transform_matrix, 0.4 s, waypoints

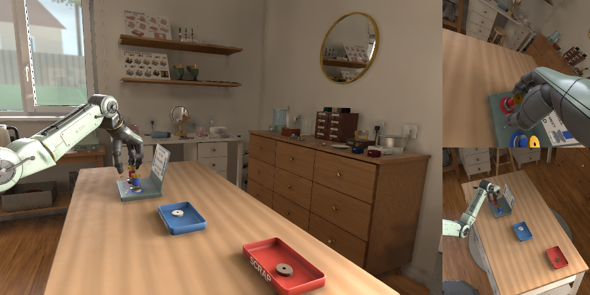R 342 638 88, 1 1 -100, 32 95 1, 55, tips 20 21 149, 31 93 150, 7 98 151, -13 49 80. Base. Camera 698 -331 345, 0 98 -18, 100 0 2
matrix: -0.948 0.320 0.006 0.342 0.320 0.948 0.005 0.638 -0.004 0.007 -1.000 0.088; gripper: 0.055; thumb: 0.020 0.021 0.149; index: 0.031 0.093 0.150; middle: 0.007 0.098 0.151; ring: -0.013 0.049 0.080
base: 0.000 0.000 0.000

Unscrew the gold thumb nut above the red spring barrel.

matrix: -0.950 0.312 0.001 0.320 0.312 0.950 0.000 0.652 -0.001 0.000 -1.000 0.087; gripper: 0.048; index: 0.031 0.090 0.150; middle: 0.008 0.086 0.149
